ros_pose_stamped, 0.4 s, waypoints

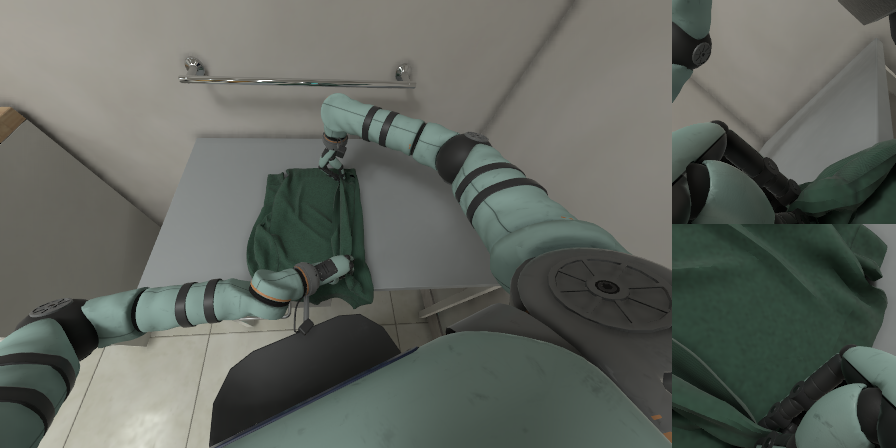R 553 -235 224, -33 -47 -82, 48 67 -57, 0, tips 12 29 105, 17 41 105, 3 43 103. L 278 -148 223, 10 -49 -86, -16 85 -50, 0, tips 14 -27 104, 18 -39 104, 3 -37 104. Base. Head -22 52. Camera 133 -29 732, 46 -23 -86, -37 -93 5
right_pose: {position: {x: 0.5534, y: -0.2349, z: 0.2242}, orientation: {x: -0.290, y: -0.909, z: 0.285, w: 0.089}}
right_gripper: {position: 0.0002}
right_thumb: {thumb_x: 0.0116, thumb_y: 0.0292, thumb_z: 0.1048}
right_index: {index_x: 0.0175, index_y: 0.0411, index_z: 0.1052}
right_middle: {middle_x: 0.0033, middle_y: 0.0428, middle_z: 0.1031}
left_pose: {position: {x: 0.2782, y: -0.1482, z: 0.2233}, orientation: {x: -0.088, y: 0.962, z: -0.259, w: 0.026}}
left_gripper: {position: 0.0000}
left_thumb: {thumb_x: 0.0144, thumb_y: -0.0268, thumb_z: 0.1042}
left_index: {index_x: 0.0177, index_y: -0.0386, index_z: 0.1043}
left_middle: {middle_x: 0.0030, middle_y: -0.0367, middle_z: 0.1037}
base: {forward: 0.0000, left: 0.0000, turn_left: 0.000}
head: {pan: -0.380, tilt: 0.900}

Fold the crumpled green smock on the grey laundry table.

right_pose: {position: {x: 0.5539, y: -0.2354, z: 0.2191}, orientation: {x: -0.290, y: -0.909, z: 0.285, w: 0.090}}
right_gripper: {position: 0.0000}
right_thumb: {thumb_x: 0.0167, thumb_y: 0.0593, thumb_z: 0.0904}
right_index: {index_x: 0.0155, index_y: 0.0214, index_z: 0.0952}
right_middle: {middle_x: 0.0035, middle_y: 0.0378, middle_z: 0.1010}
left_pose: {position: {x: 0.2763, y: -0.1511, z: 0.2171}, orientation: {x: -0.088, y: 0.962, z: -0.259, w: 0.026}}
left_thumb: {thumb_x: 0.0163, thumb_y: -0.0545, thumb_z: 0.0920}
left_index: {index_x: 0.0148, index_y: -0.0203, index_z: 0.0938}
left_middle: {middle_x: 0.0048, middle_y: -0.0297, middle_z: 0.0993}
head: {pan: -0.377, tilt: 0.900}
